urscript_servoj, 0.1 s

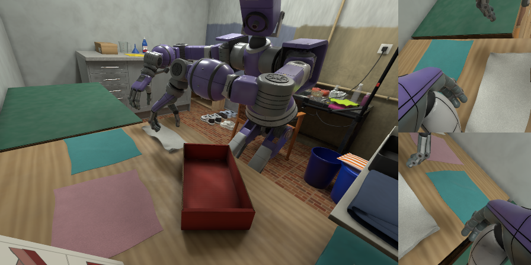R joints 106 73 -82 111 76 -51 14, 517 -272 92, -2 -1 -100, 89 46 -2, 57, tips 15 11 125, 21 83 125, 4 83 126, -13 83 122. L joints 110 24 -83 98 68 -75 37, 512 -24 88, -20 13 -97, -77 59 23, 61, tips 15 -9 125, 21 -85 125, 4 -85 125, -13 -85 122. Torso joints 375. Base. Camera 811 562 406, -55 -70 -46, -81 58 8
servoj([1.8554, 1.2808, -1.4380, 1.9390, 1.3322, -0.8879, 0.2360]) # right
rq_move(104) # right
set_thumb([0.015, 0.011, 0.125]) # right
set_index([0.021, 0.083, 0.125]) # right
set_middle([0.004, 0.083, 0.126]) # right
set_ring([-0.013, 0.083, 0.122]) # right
servoj([1.9145, 0.4161, -1.4450, 1.7091, 1.1803, -1.3007, 0.6526]) # left
rq_move(94) # left
set_thumb([0.015, -0.009, 0.125]) # left
set_index([0.021, -0.085, 0.125]) # left
set_middle([0.004, -0.085, 0.125]) # left
set_ring([-0.013, -0.085, 0.122]) # left
set_torso([0.375])
set_base([0.000, 0.000, 0.0000])

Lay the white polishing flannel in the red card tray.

servoj([1.8469, 1.2982, -1.4362, 1.9450, 1.3361, -0.8654, 0.2175]) # right
rq_move(105) # right
set_index([0.021, 0.082, 0.125]) # right
set_middle([0.004, 0.083, 0.125]) # right
servoj([1.8961, 0.4279, -1.4347, 1.7377, 1.1879, -1.2413, 0.5393]) # left
set_thumb([0.015, -0.009, 0.124]) # left
set_ring([-0.013, -0.086, 0.122]) # left
set_base([0.000, 0.000, 0.0001])
